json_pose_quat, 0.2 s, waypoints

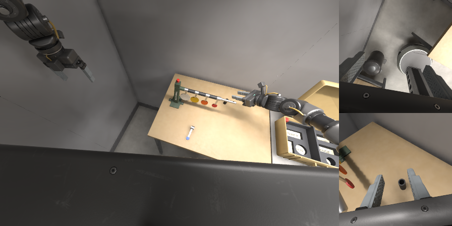R 615 -390 144, 64 51 -57, 64 -77 2, 44. L 465 416 389, 0 0 -100, 0 -100 0, 110. Camera 115 4 776, 47 3 -88, 7 -100 0
{"right": {"position": [0.615, -0.390, 0.144], "rotation": [0.149, -0.832, -0.303, -0.439], "gripper": 0.044}, "left": {"position": [0.465, 0.416, 0.389], "rotation": [0.000, -1.000, 0.000, 0.000], "gripper": 0.110}}

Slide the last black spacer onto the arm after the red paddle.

{"right": {"position": [0.626, -0.392, 0.091], "rotation": [0.159, -0.837, -0.338, -0.399]}}
